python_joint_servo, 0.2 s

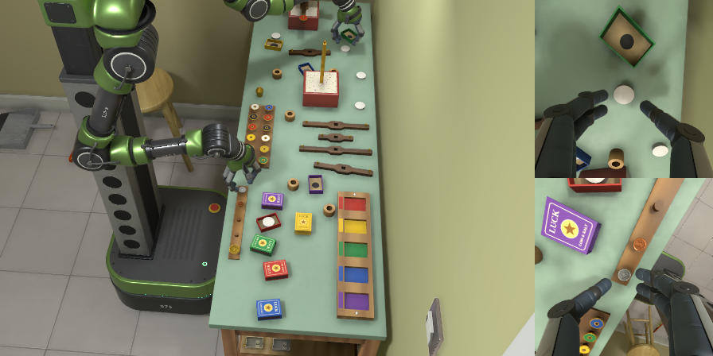R joints -6 -32 132 17 -64 153, 319 -166 812, 0 0 -100, -86 -50 0, 33, tips 0 -26 146, 12 24 146, -12 24 147. L joints 37 39 48 34 -65 120, 637 567 809, 0 0 -100, 97 -25 0, 44, tips 0 31 146, 12 -30 147, -12 -30 147. Torso joints 610. Base. Camera 499 -1320 2259, -6 63 -77, 100 9 0
right.servo_j([-0.107, -0.556, 2.303, 0.297, -1.110, 2.674])
right.gripper.move(0.033)
right.move_thumb(0.000, -0.026, 0.146)
right.move_index(0.012, 0.024, 0.146)
right.move_middle(-0.012, 0.024, 0.147)
left.servo_j([0.641, 0.688, 0.842, 0.591, -1.126, 2.097])
left.gripper.move(0.044)
left.move_thumb(0.000, 0.031, 0.146)
left.move_index(0.012, -0.030, 0.147)
left.move_middle(-0.012, -0.030, 0.147)
torso.move(0.610)
base.move(0.000, 0.000, 0.000)

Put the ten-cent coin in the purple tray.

right.servo_j([-0.105, -0.554, 2.300, 0.298, -1.111, 2.672])
right.gripper.move(0.032)
right.move_thumb(0.000, -0.023, 0.146)
right.move_index(0.012, 0.022, 0.146)
right.move_middle(-0.012, 0.022, 0.147)
left.servo_j([0.640, 0.689, 0.837, 0.591, -1.120, 2.094])
left.gripper.move(0.043)
left.move_thumb(0.000, 0.029, 0.146)
left.move_index(0.012, -0.027, 0.147)
left.move_middle(-0.012, -0.028, 0.147)
